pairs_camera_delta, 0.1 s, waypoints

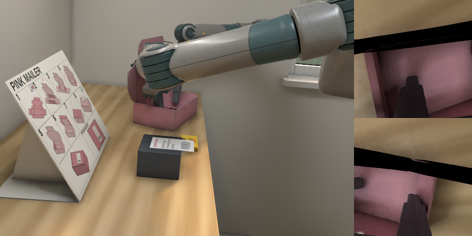R -6 -71 1559, -15 98 13, 34 -7 94, 0. L -63 2 1441, 3 82 58, 37 -55 75, 0. Base. Camera 475, 8 -95 -31

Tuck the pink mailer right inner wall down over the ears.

R: position x=+4 y=-2 z=+14 rotation rx=+14.5 ry=+3.3 rz=-5.1 | L: position x=+0 y=+11 z=+2 rotation rx=-0.2 ry=+0.1 rz=-0.2 | base forward=+0 left=+0 turn_left=+0.0
